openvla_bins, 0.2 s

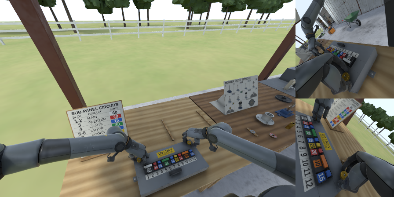R 264 278 675, 0 79 62, -79 -38 49, 32, tips 17 22 124, 26 71 125, 6 70 125, -13 40 66. L -50 340 592, -1 79 61, -100 -6 7, 31, tips 17 -23 123, 26 -70 125, 6 -71 124, -13 -40 66. Base. Camera 706, 0 -79 -61

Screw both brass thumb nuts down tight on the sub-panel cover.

129 128 128 127 88 97 85 128 128 128 128 128 128 128 128 128 128 128 128 128 128 127 127 98 103 82 128 128 128 128 128 128 128 128 128 128 128 128 128 128 128
